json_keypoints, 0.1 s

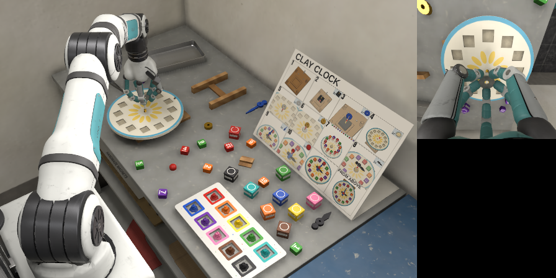R 496 572 890, 0 -1 -100, -60 80 0, 28, tips 0 -22 145, 20 -6 146, 13 18 146, -13 18 146, -19 -6 146. Base. Camera 2 -549 1838, 40 61 -69, 82 -57 -3
{"arm": {"points": [496.2, 572.9, 1009.6, 510.4, 553.1, 889.7, 481.7, 591.4, 889.5], "thumb": [0.0, -21.7, 145.3], "index": [19.6, -6.1, 146.2], "middle": [12.9, 17.7, 145.7], "ring": [-13.2, 17.8, 145.5], "little": [-19.4, -5.9, 145.9]}, "base": [0.0, 0.0, 0.000]}

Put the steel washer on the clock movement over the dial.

{"arm": {"points": [493.2, 579.7, 1008.8, 502.9, 566.2, 888.8, 483.0, 592.8, 888.8], "thumb": [0.0, -19.5, 144.2], "index": [11.4, -3.0, 142.3], "middle": [8.8, 11.7, 141.9], "ring": [-8.4, 12.2, 142.5], "little": [-11.0, -2.3, 141.3]}}
